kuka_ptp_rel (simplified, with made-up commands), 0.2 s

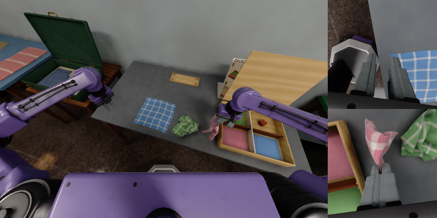R joints 125 83 45 130 -64 -90 89, 385 -297 171, 3 9 -100, 30 95 9, 3. L joints 87 70 91 114 -57 -108 -48, 460 300 202, 0 0 -100, 81 -59 0, 22. Torso joints 807. Base. Head 0 57. Camera 120 0 710, 54 0 -84, 0 -100 0

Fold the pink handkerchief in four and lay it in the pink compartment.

R: PTP_REL {A1 0.05, A2 2.55, A3 -0.31, A4 0.02, A5 -0.41, A6 -0.75, A7 -1.63}
R: GRIP(4.0)
